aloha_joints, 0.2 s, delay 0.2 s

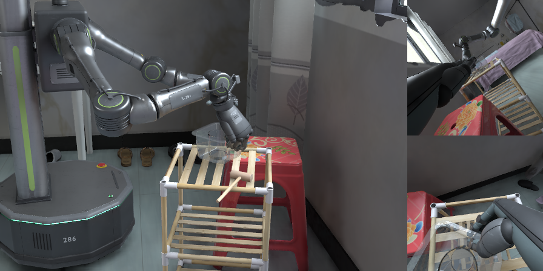R joints 9 70 100 69 -81 77, 555 -577 612, 4 57 -82, 54 -70 -46, 1, tips 18 41 148, 27 59 149, 7 61 148, -12 51 66, -26 50 61. L joints 58 -6 29 80 -89 -97, 657 -151 541, -20 -58 -79, 26 74 -62, 35, tips 66 -123 88, 32 -171 115, 6 -182 121, -21 -173 116, -48 -146 101. Torso joints 404. Camera -10 -1998 1205, 29 89 -35, 95 -30 1
[1.017, -0.100, 0.510, 1.392, -1.548, -1.685, 0.31, 0.066, -0.123, 0.088, 0.032, -0.171, 0.115, 0.006, -0.182, 0.121, -0.021, -0.173, 0.116, -0.048, -0.146, 0.101, 0.158, 1.218, 1.750, 1.198, -1.414, 1.338, 0.01, 0.018, 0.041, 0.148, 0.027, 0.059, 0.149, 0.007, 0.061, 0.148, -0.012, 0.051, 0.066, -0.026, 0.050, 0.061, 0.404]

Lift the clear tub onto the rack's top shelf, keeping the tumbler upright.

[1.016, -0.100, 0.512, 1.391, -1.549, -1.683, 0.31, 0.066, -0.123, 0.088, 0.032, -0.171, 0.114, 0.005, -0.183, 0.121, -0.021, -0.172, 0.117, -0.047, -0.146, 0.101, 0.156, 1.219, 1.743, 1.203, -1.411, 1.333, 0.05, 0.018, 0.039, 0.147, 0.028, 0.062, 0.149, 0.007, 0.065, 0.148, -0.012, 0.051, 0.066, -0.026, 0.050, 0.061, 0.403]
